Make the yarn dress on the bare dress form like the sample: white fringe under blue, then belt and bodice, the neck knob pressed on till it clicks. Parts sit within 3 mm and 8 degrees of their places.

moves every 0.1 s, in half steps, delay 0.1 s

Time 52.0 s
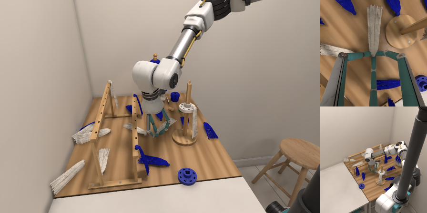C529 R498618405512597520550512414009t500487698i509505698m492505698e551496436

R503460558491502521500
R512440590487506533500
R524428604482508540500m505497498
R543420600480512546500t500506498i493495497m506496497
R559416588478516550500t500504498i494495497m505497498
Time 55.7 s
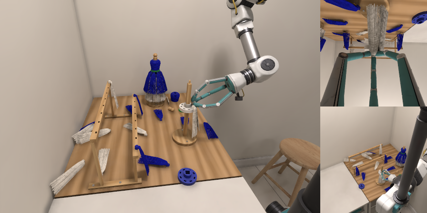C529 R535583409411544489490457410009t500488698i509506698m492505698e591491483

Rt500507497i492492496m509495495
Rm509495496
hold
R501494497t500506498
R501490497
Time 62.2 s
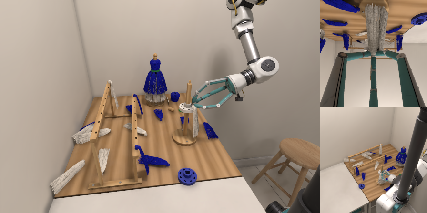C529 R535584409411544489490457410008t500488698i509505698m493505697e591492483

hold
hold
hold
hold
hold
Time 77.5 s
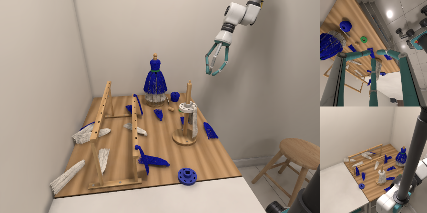C529 R564574473469592476557498418022t500483699i515508700m485508700e632426485

R499498498 B499495528
B499494537
B499493546
B499492554
B498491561
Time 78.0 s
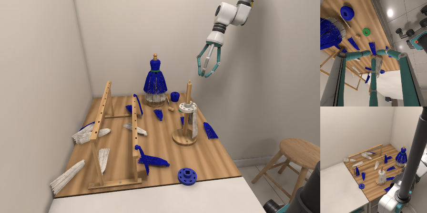C529 R549574462473592472567498426022t500483699i515508700m485508700e611426482

B498490567
B498489572
B499488577
B499488580
B498488582
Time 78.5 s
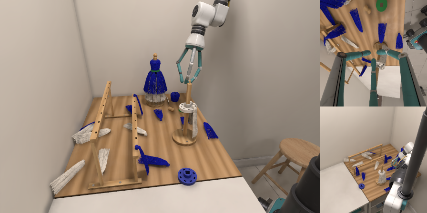C529 R524574435481592466584498446022t500483699i515508700m485508700e577426470

B498488583
B498487583
B498487582
B498488579
B499489575
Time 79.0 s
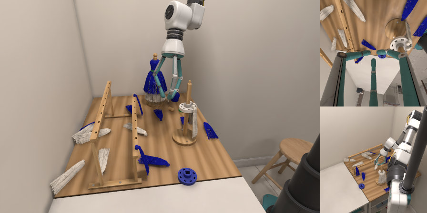C529 R505574396492592462597498474022t500483699i515508700m485508700e545426446

B499490570
B498490565
B498491558
B499492550
B499494542
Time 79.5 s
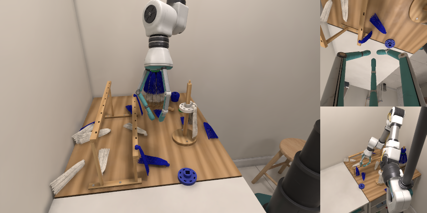C529 R499574364501592461600498496022t500483699i515508700m485508700e529426425

B499495533
B499497524
B500498514
B498499506
B490496504
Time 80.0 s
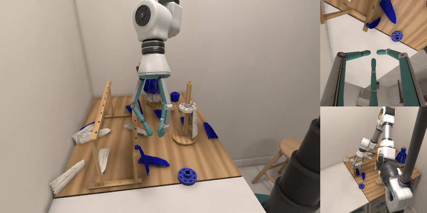C529 R498574348505592462600498507022t500483699i515508700m485508700e522426412

B477490507
B464484511
B453479514
B447476516
B445476518
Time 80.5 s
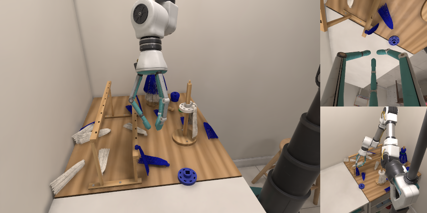C529 R495574358506592462599498510022t500483699i515508700m485508700e516427422

B448478517
B454481514
B465486511
B478492507
hold
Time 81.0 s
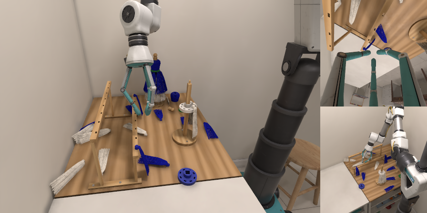C529 R487574377509592462599497516022t500483699i515508700m485508700e506426442

hold
hold
hold
hold
hold
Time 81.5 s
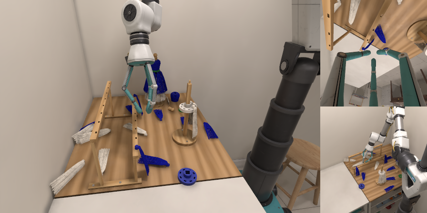C529 R488573377508592462599498516022t500483699i515508700m485508700e506426444

hold
hold
hold
hold
R515524522508496509500
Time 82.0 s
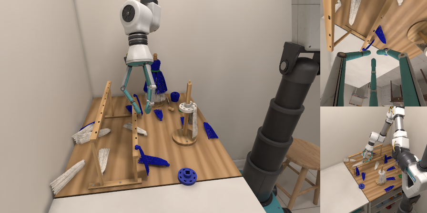C529 R487574378509592462599498516022t500483699i515508700m485508700e505426443

R524552546517494518500
R539586572526490529500
R544608590534488536500
R546624598539486540500
R540630599542484541500
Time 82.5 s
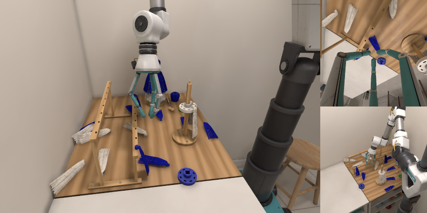C529 R491585388498596473597508521022t500483699i515508700m485508700e503434449

R527632593540486537500
R511628584538486534500e435618401
R494612566531490526500e442602381
R485590547522492518500e455580385
R487556526513496511500e476556429
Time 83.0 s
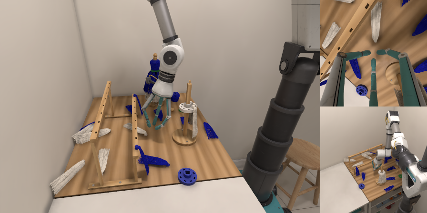C529 R493613408474597497590525535022t500483699i515508700m485508700e491460434

R495528515e488530463
hold
hold
hold
hold
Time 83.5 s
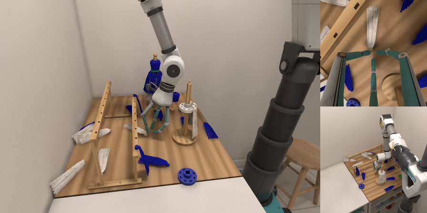C529 R491619411471596501589527537022t500483699i515508700m485508700e489463430

R502498499
hold
R500498500
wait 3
R491508500
R482520501e495516480
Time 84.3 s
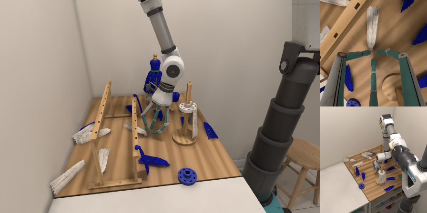C529 R491619411471596501589527537022t500483699i515508700m485508700e490463430

R477530499e493522472
R478530501e494524478
R481524499e496518484
R487516501t500502500i497499500m502499500
R494510501t500503499i495498498m504498498
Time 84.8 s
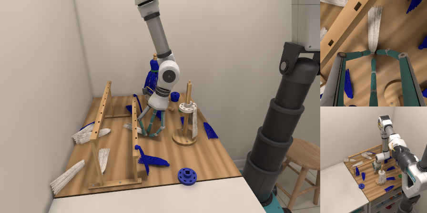C529 R487624411471596501589527537022t500483699i515508700m485508700e489467426

R496506500t500507498i490495497m510494497
Rt500510497i487492495m513492495
Rm511494496
Rt500508498i490493497m507496498
Ri490493496
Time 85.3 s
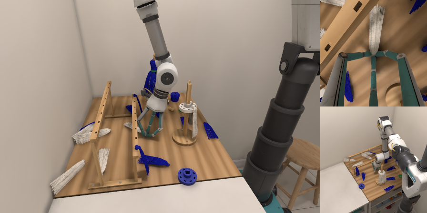C529 R485625411471596501589527537006t500488698i508506698m494503697e489468425

hold
R504496500i491492496m507496497
R507490501
R516480500
R529464498
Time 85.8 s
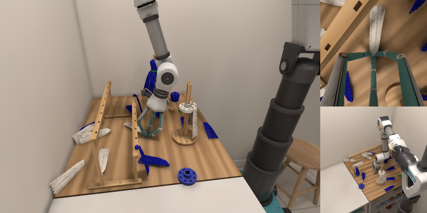C529 R486625411471596501589527537006t500489698i508506698m494503697e489467426

R531460498
R524470498
R513484499i491491495
hold
hold
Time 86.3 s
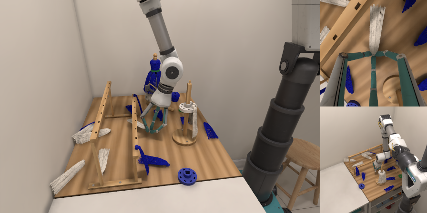C529 R490620411471596501589527537006t500489698i508505698m494503697e489464427

hold
R514482501504492486500
R525464500506484474500t500508497i492491496
R531446498507476459500
R532438496507470452500
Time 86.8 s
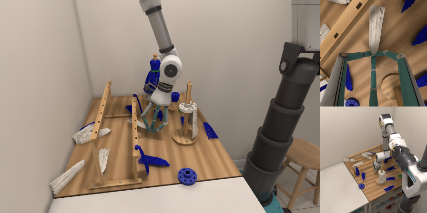C529 R492618411476597502589521540006t500488698i508505698m494503697e490461429

R528438493505470451500
R522444490503472457500
R516452491499476462500
R512458493499480466500
R510462494499480466500
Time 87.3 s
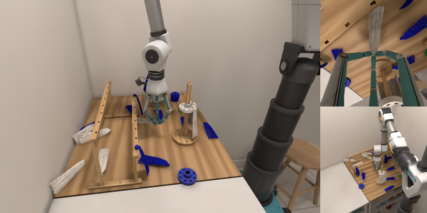C529 R499607411505600504582493557006t500488698i508505698m494503697e492444424

R512460493498480464500
R512456493497476458500i492490496m506497498e502488418
R515448494495474450500e501500428
R516442496492472445500e497514442
R518438495489470440500e492530461
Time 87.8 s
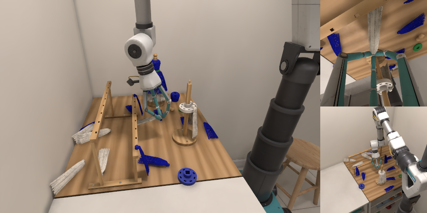C529 R502599409530595505568475569006t500488698i509504698m495503697e494439409

R518436495485470437500
R520438495484470435500
R523442496481472435500
R530446497479474434500
R537456497478478437500
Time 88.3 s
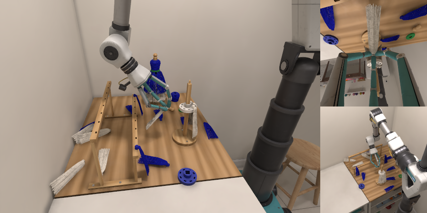C529 R507587408565576508538459583006t500488698i509504698m495503697e492445404

R547466498477480439500
R548484500481486451500
R547498501486490464500
R533504502
R522502502i490490495m504497498
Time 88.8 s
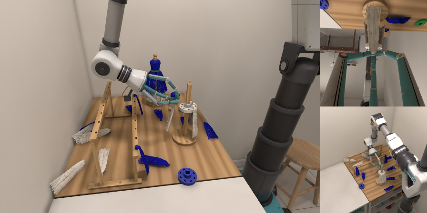C529 R517579408587548509511461592006t500488698i509504698m495503697e489459409

R512498500498500497500
hold
hold
R503498501
R503500501503500501500
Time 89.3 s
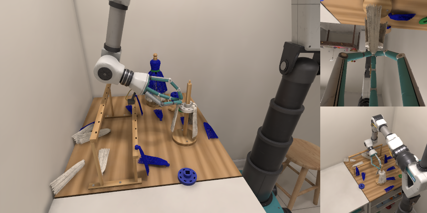C529 R519580408589544509509462592006t500488698i509504698m495503697e488462410

R507502501515500503500
R511506499529498507500
R512508498526498506500
R509508500
R507508501508500502500
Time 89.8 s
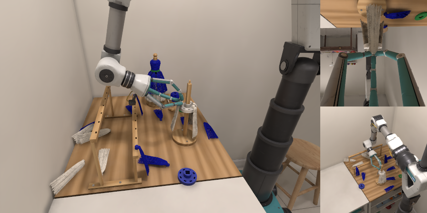C529 R520581408588545515509451587006t500488698i509504698m495503697e488463410

R504508502t501509497m503497499
R503506501
hold
hold
hold
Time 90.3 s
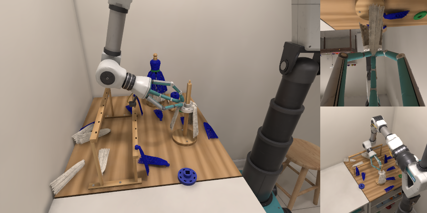C529 R520582408588545516510450586006t500488698i508505698m493503698e488464410

R504494502
R504488502
hold
R504494502
R504502502
